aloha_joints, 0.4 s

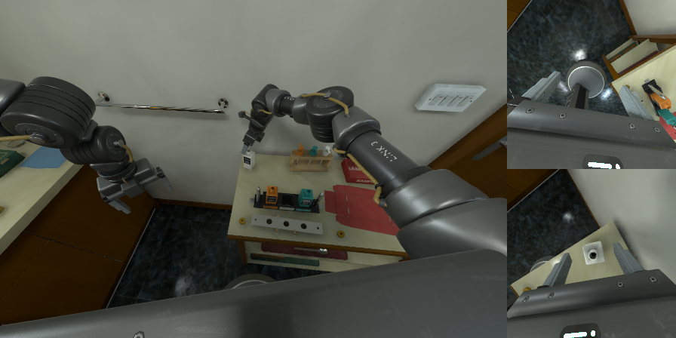R joints 87 1 -116 41 -50 21 -98, 714 -59 971, 18 29 -94, 85 -53 0, 78. L joints 117 40 -117 134 -69 9 -150, 401 260 1103, 0 0 -100, 47 -88 0, 110. Torso joints 850. Camera 125 -10 1539, 61 -8 -79, -13 -99 0
[2.045, 0.690, -2.040, 2.345, -1.209, 0.152, -2.621, 1.00, 1.517, 0.012, -2.016, 0.711, -0.864, 0.365, -1.704, 0.71, 0.850]

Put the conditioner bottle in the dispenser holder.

[2.045, 0.688, -2.040, 2.344, -1.209, 0.153, -2.621, 1.00, 1.482, -0.008, -2.038, 0.657, -0.837, 0.380, -1.718, 0.60, 0.850]
